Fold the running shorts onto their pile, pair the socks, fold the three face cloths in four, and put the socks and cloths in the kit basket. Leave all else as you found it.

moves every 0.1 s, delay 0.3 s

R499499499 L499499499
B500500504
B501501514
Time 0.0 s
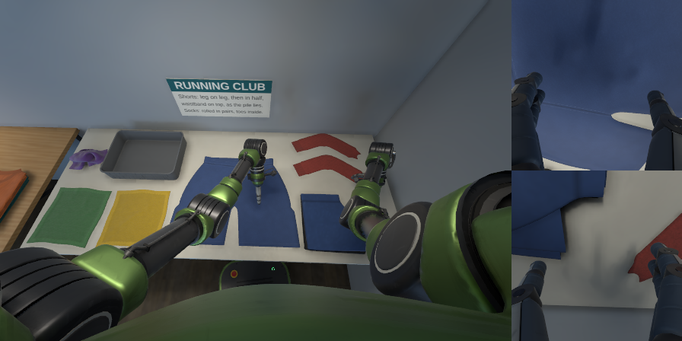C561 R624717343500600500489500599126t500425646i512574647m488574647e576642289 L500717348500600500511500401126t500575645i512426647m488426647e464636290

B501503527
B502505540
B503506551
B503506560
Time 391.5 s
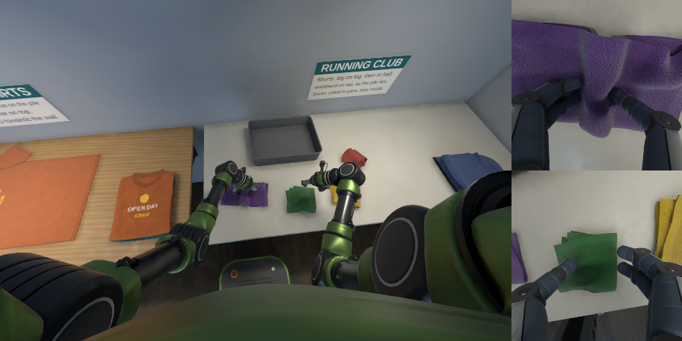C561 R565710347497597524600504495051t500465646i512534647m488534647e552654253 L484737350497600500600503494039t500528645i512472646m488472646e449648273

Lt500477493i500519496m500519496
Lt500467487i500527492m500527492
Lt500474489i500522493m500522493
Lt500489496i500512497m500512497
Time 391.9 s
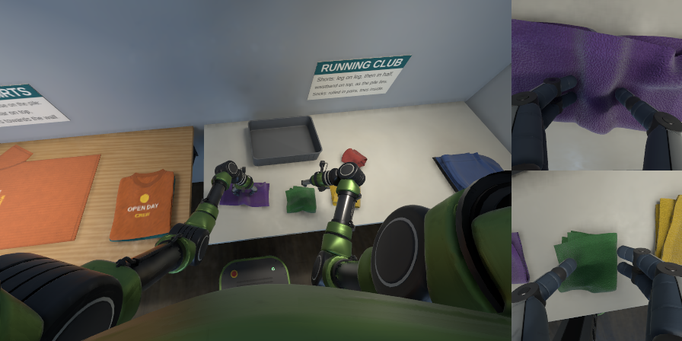C561 R565710347497597524600504495051t500465646i512534647m488534647e552654253 L484737350497600500600503494048t500532646i512467647m488467647e449648273

Lt500497501i500505500m500505500
Lt500498502i500503501m500504501
Lt500505503i500498501m500498501
Lt500513504i500492502m500492502
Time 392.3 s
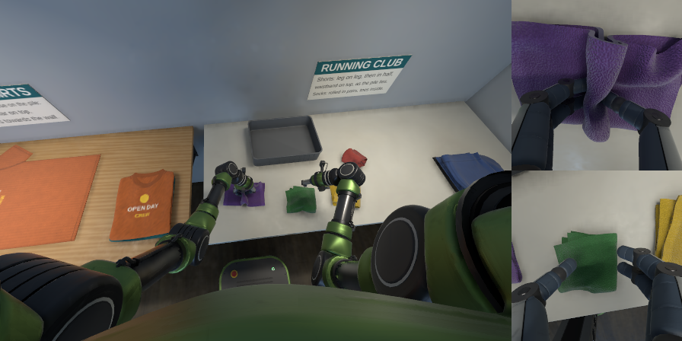C561 R565710347497597524600504495051t500465646i512534647m488534647e552654253 L484737349497600500600503494007t500510639i512486643m488486643e449648273

Lt500515504i500490502m500490502
Lt500514503i500489502m500489502
Lt500511503i500491502m500490502
Lt500509503i500493502
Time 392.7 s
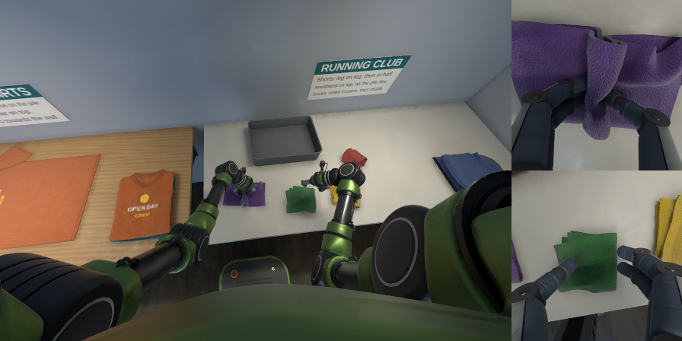C561 R565710347497597524600504495051t500465646i512534647m488534647e552654253 L484737349497600500600503494014t500515642i512483644m488484645e449648273

Lt500508502m500494501
Lt500498500i500502500m500502500
Lt500487496i500511497m500511497
Lt500477491i500518494m500519494
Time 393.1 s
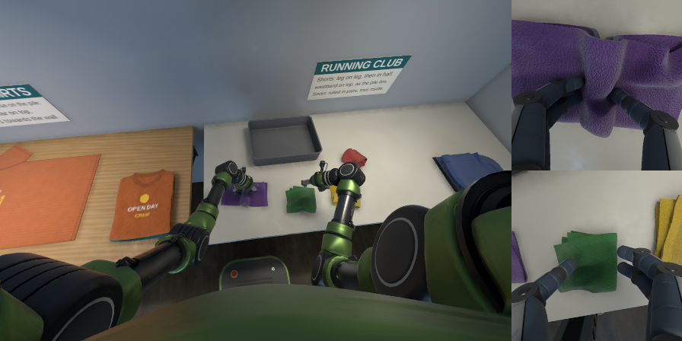C561 R565710347497597524600504495051t500465646i512534647m488534647e552654253 L484737350497600500600503494034t500526645i512474646m488475646e449648273

Lt500475489i500520493m500520493
Lt500486495i500512497m500513497
Lt500497500i500504500m500505500
Lt500498501i500503501m500503501
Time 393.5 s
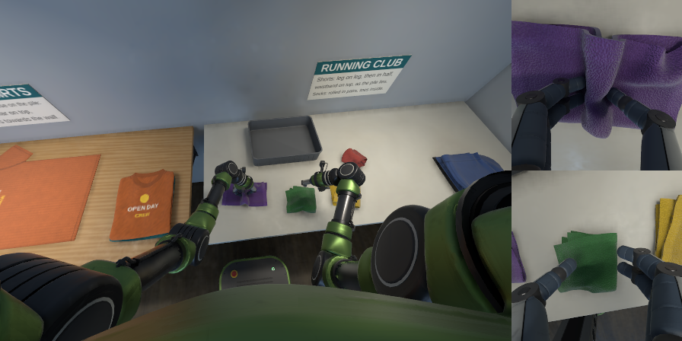C561 R565710347497597524600504495051t500465646i512534647m488534647e552654253 L484737349497600500600503494018t500517642i512481644m488482644e449648273

Lt500503502i500499501m500499501
Lt500508504i500495502m500495502
Lt500509504i500495502m500494502
Lt500505503i500498502m500498502
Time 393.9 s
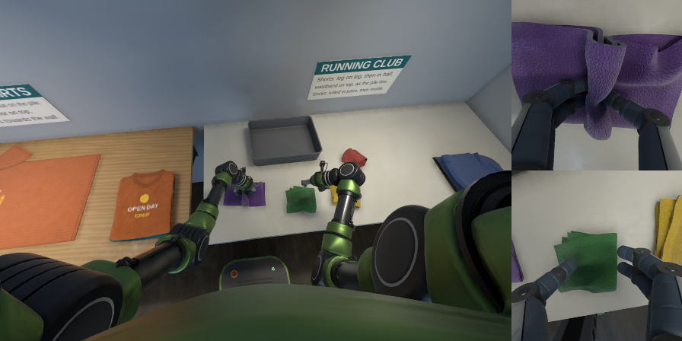C561 R565710347497597524600504495051t500465646i512534647m488534647e552654253 L484737349497600500600503494009t500512641i512486644m488486644e449648273

Lt500496499i500503500m500504500
Lt500485494i500511496m500512496
Lt500479491i500516494m500516494
Lt500485494i500512496m500512496
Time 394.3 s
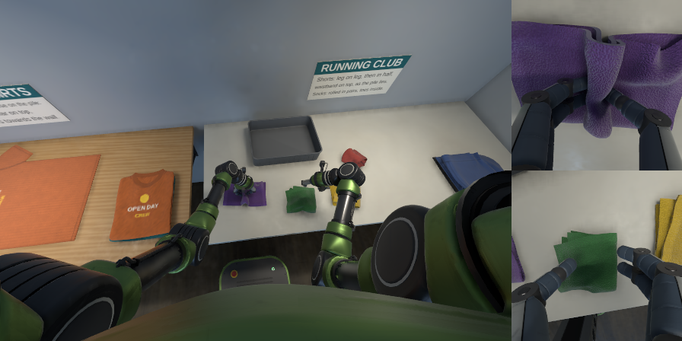C561 R565710347497597524600504495051t500465646i512534647m488534647e552654253 L484737349497600500600503494018t500518644i512483646m488483646e449648273

Lt500491496i500508497m500509497
Lt500486494i500512496m500513496
hold
Lt500478488i500519492m500519492
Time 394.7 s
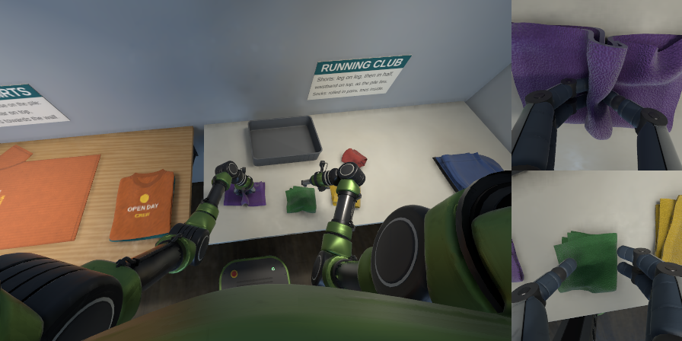C561 R565710347497597524600504495051t500465646i512534647m488534647e552654253 L484737349497600500600503494007t500512642i512487644m488487645e449648273

Lt500475486i500521491m500521490
Lm500521490
Lm500521490
Lt500475485
L499502499i500521490
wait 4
L499495499500500499500
L500487499
L500476499500500498500
L501468499500500498500
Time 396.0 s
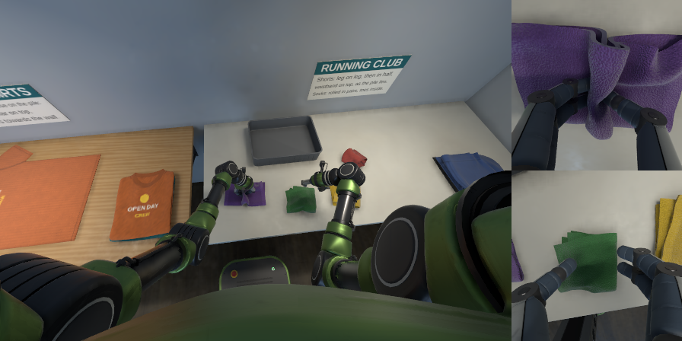C561 R565710347497597524600504495051t500465646i512534647m488534647e552654253 L484737349497600500600503494005t500511642i512489644m488489645e449648273

L502464498500500498500
L504464499
L507465500501498499500
L511466502502496500500
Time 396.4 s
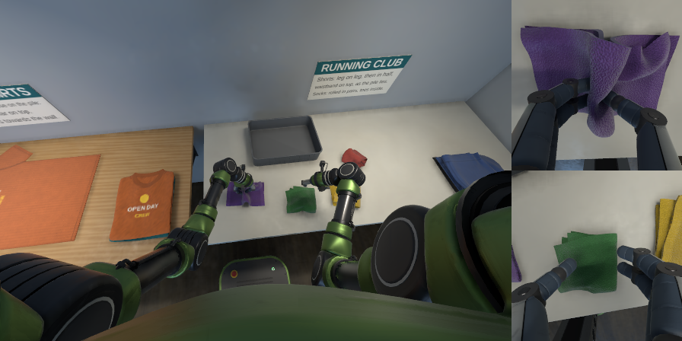C561 R565710347497597524600504495051t500465646i512534647m488534647e552654252 L484729349499600500600501494005t500511643i512489644m488489645e448649269

L516468502503494500500
L519470503504493500500
L522472503504492500500
L524474504503491499500
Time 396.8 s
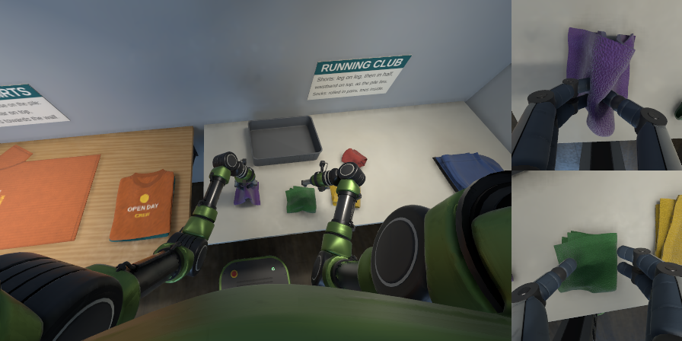C561 R565710347497597524600504495051t500465646i512534647m488534647e552654253 L487716350500600502600501497005t500511643i512489644m488489645e448650266

L526476504502490499500
L528478505501490498500m500521490
L530481505501490496500
L530484505500490493500
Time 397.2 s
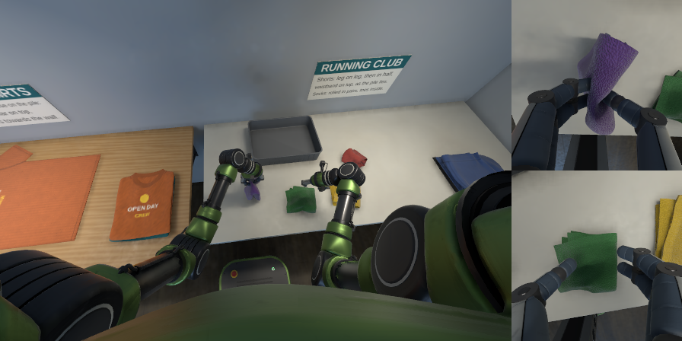C561 R565710347497597524600504495051t500465646i512534647m488534647e552654253 L494708351499600506600501505005t500511642i512489644m488489645e450650265

L528487505499490491500
L525490504499491491500
L520493503499493492500
L516495502499495494500
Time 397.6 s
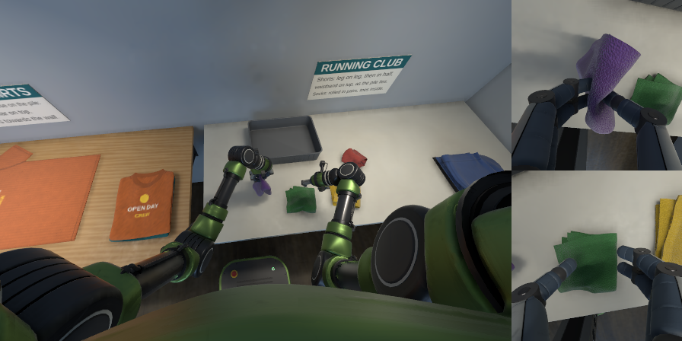C561 R565710347497597524600504495051t500465646i512534647m488534647e551654253 L506700353504600506598495519004t500511642i512490644m488489645e452649267

L509497501
L504498500
L500499499500499499500
hold
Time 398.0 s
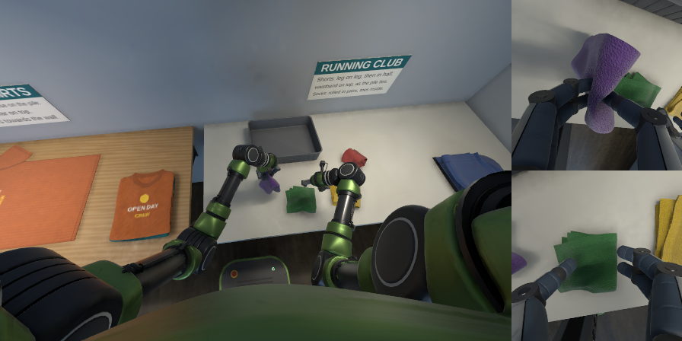C561 R565710347497597524600504495051t500465646i512534647m488534647e551654253 L513698355512599505595487527004t500511642i512490644m488489645e454649268

hold
hold
hold
hold
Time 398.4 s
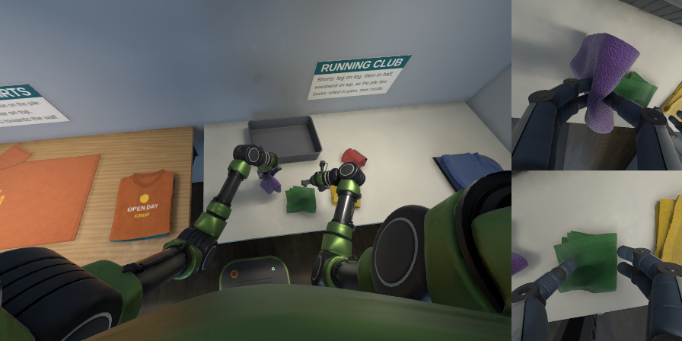C561 R565710347497597524600504495051t500465646i512534647m488534647e551654253 L514698355513599505595486528004t500511642i512490644m488489645e454648268

L498500499
hold
hold
hold
